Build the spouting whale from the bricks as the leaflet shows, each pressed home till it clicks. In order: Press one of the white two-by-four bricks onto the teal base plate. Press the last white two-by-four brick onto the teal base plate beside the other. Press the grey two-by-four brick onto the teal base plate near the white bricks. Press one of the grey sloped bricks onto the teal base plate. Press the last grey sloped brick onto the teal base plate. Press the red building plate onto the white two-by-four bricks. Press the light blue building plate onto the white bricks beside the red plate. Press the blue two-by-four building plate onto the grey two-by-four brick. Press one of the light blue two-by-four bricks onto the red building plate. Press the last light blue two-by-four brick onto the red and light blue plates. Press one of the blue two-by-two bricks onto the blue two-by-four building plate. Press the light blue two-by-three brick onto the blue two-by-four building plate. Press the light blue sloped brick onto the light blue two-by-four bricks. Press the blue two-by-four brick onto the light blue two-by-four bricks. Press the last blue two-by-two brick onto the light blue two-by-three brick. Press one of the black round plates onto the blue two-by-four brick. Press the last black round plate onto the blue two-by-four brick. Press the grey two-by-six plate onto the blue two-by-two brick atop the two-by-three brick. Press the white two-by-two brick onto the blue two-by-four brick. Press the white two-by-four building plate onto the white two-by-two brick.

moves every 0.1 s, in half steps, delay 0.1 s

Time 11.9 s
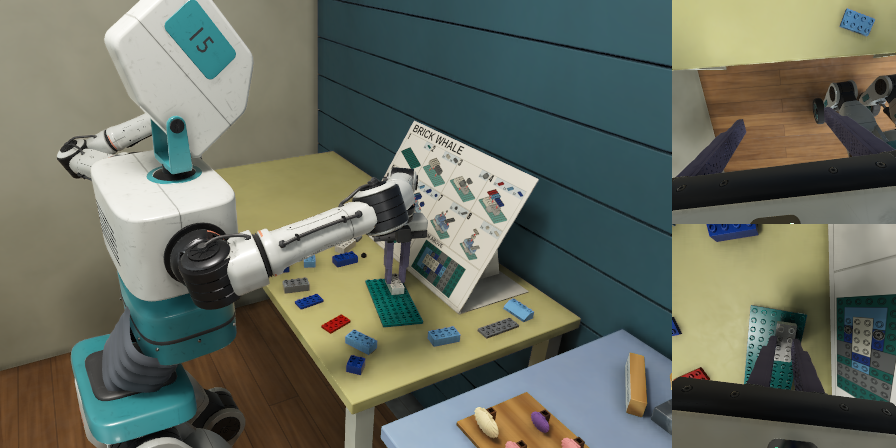C527 R542690544500600500598500519025e525607473 L402668609500600500552500415128e335631596

R501504498499502502500
R500498500
R500496500500502500500
hold
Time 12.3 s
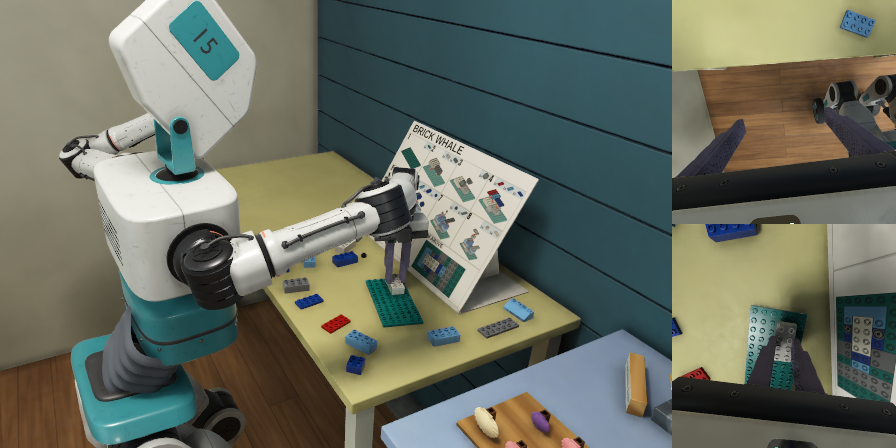C527 R542690544499600500598501518025e525606473 L403668609500600500552500415128e336631597

R501500503
R499504502
R500508500
R499506497500494500500e499496502
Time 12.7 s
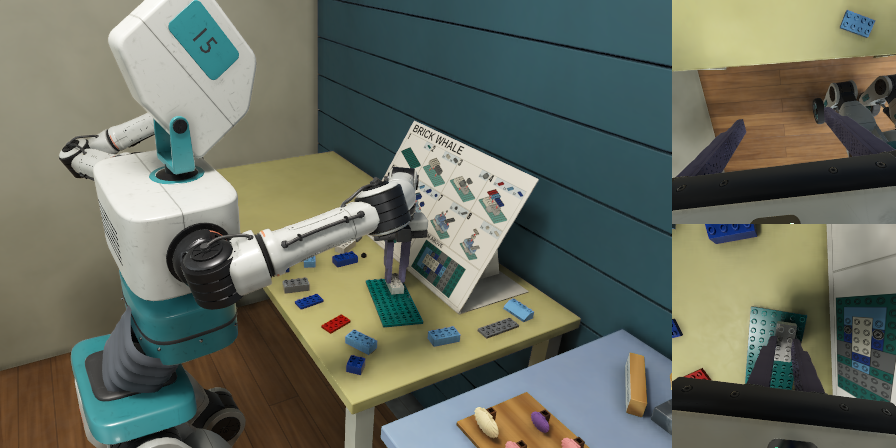C527 R542690544499600500598500518025e525606473 L403668609500600500552500415128e336631597

R497506496500492500500
R502506496498504499500
R504506497499516502500
R504506502499502502500
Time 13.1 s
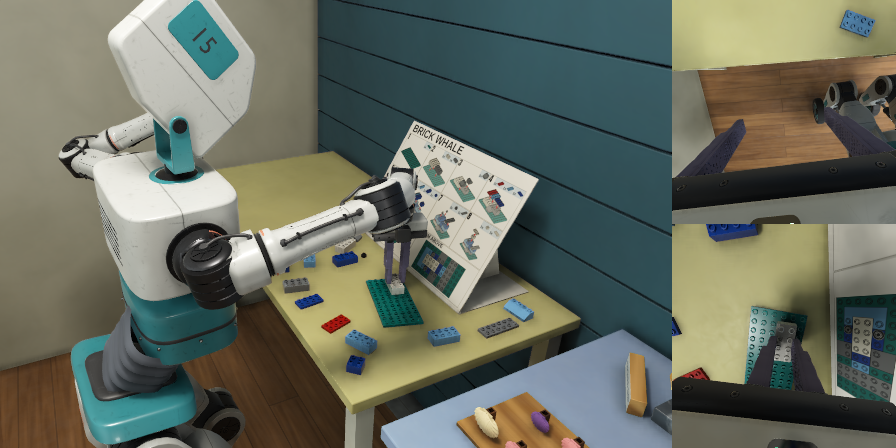C527 R543690544500600500599500515025e525605473 L403668609500600500552500415128e336631597

R502504505500486500500
R495504504500498500500
R493504501500514500500
R496504498500508500500
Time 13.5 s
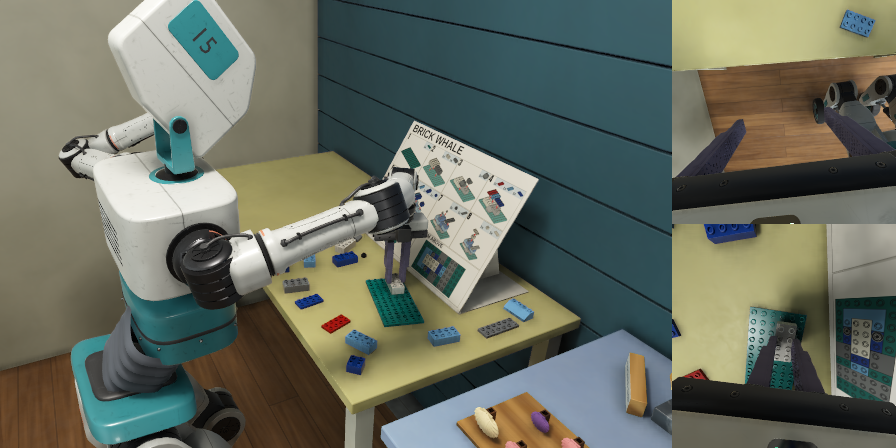C527 R542690545500600500599500515025e525606474 L403668609500600500552500415128e336631597

R502508496500496500500
R502520496500494500500
R502534496
R502544496
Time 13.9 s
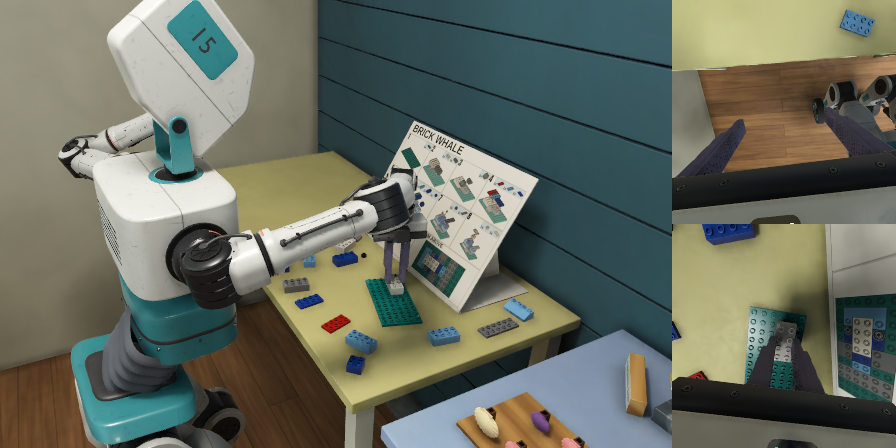C527 R542691545500600501599500517025e525606473 L403668609500600500552500415128e336631597

R500546496
R500548496
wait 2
R500526496
R500506496497498501510
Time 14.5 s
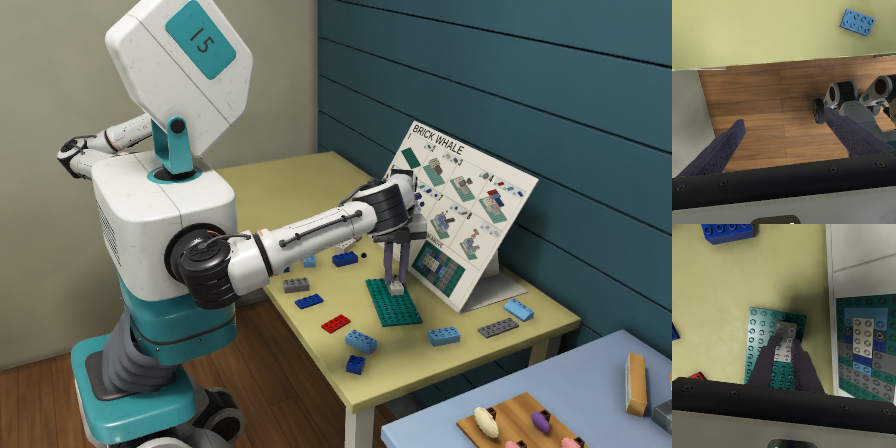C527 R542691545500600501599500517025e525606473 L402668609500600500552500415128e335631596

R500500496497498501506
hold
hold
R499496502
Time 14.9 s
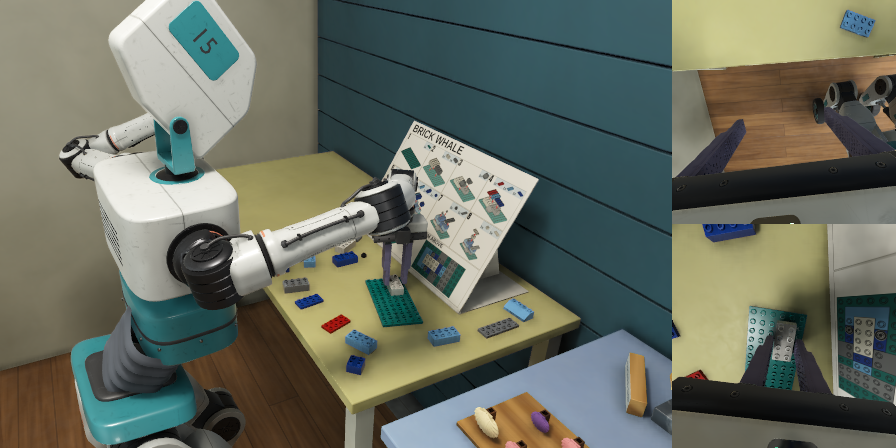C527 R542691544500600500598500517035e525606473 L403668609500600500552500415128e336631597

R495484504500494500500
R492472507500490500531
R485472510500486500500
R481478515500484500500
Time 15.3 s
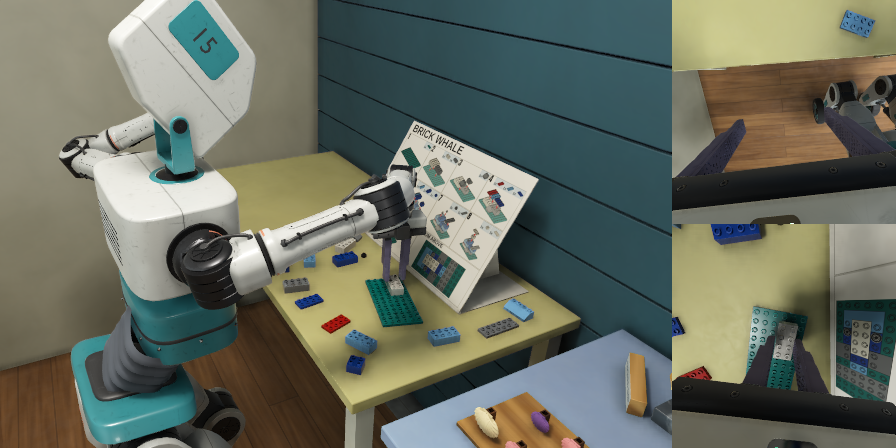C527 R541687545500600500597500522031e524604474 L403668609500600500552500415128e336631597

R485488510500490500500
R495496504500496500500
hold
R500502500
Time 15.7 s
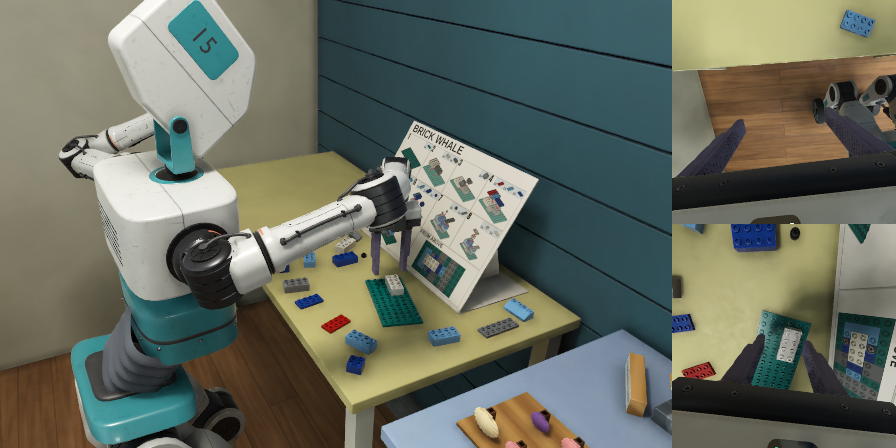C527 R539685547500600500596500529062e524603475 L403668609500600500552500415128e336631597

hold
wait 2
R500496500 L500496500
R500482500e499478502 L500484500e500484500
R500466500e499460502 L500466500e500464500
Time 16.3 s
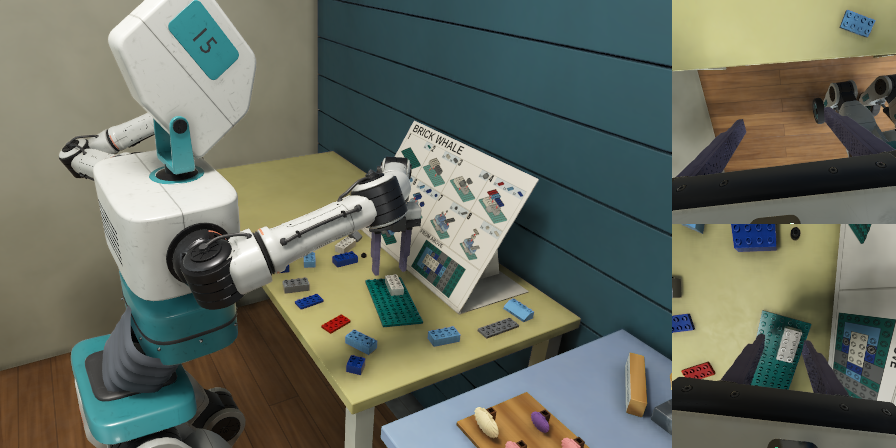C527 R538684547500600500596500529062e523602475 L403667609500600500552500415128e336630597

R500454500e500454500 L500454500e500454500
R500452500e500454500 L500450500e501456503
R500452500e500454500 L500452500e501456503
R500460500e500460500 L500462500e498458499
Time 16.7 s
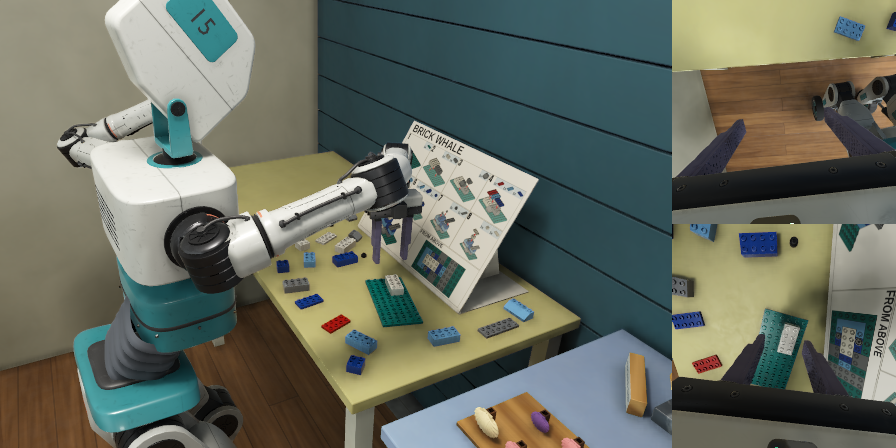C527 R539673547500600500596500529062e523591475 L403657609500600500552500415128e336620597

R500476500e502470501 L500476500e497466496
hold
hold
hold
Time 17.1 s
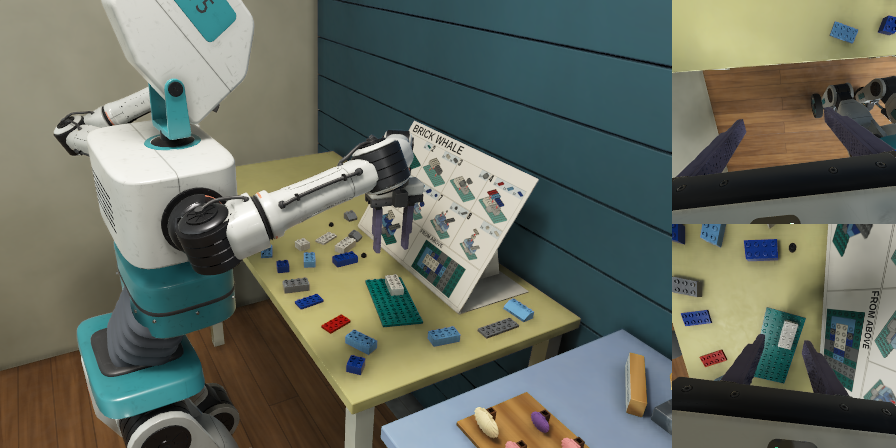C527 R539669547500600500596500529062e523587475 L403652609500600500552500415128e336616596

hold
hold
B503500500
B514500500
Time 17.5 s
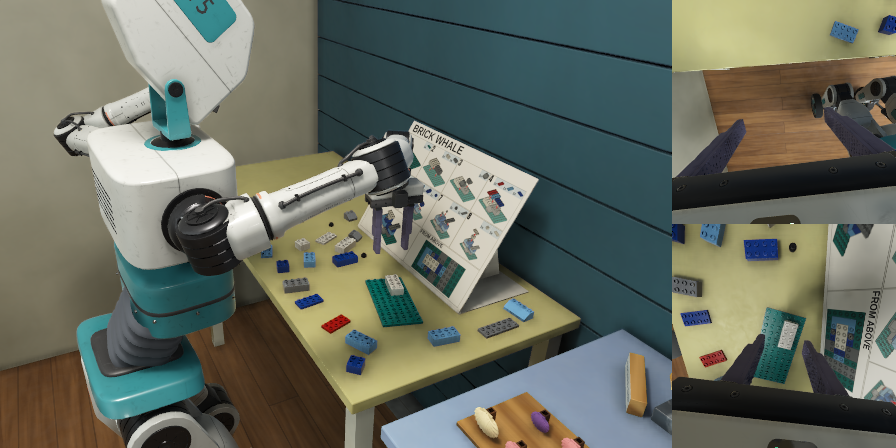C527 R539669547500600500596500529062e524587475 L403652609500600500552500415128e336616597

B528500500
B536500500
B533500500
B519500501
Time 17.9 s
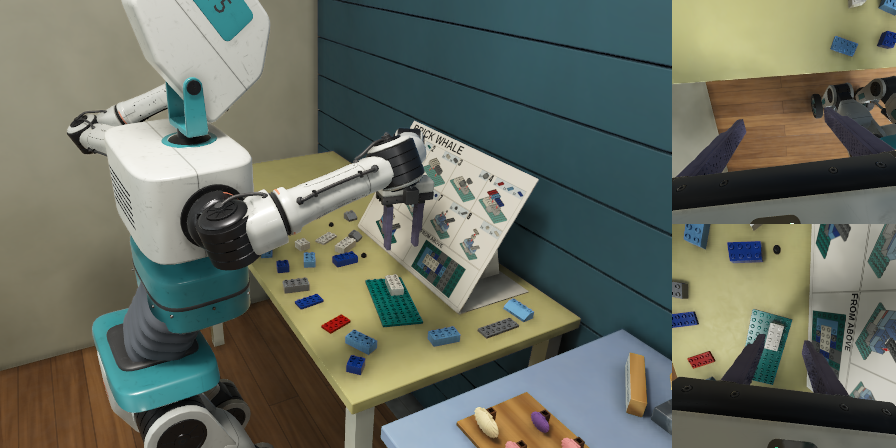C527 R549669554500600500596500529062e535587482 L414652616500600500552500415128e347616604

B505500506
B498500519
R497498501 B498500535
B500500550
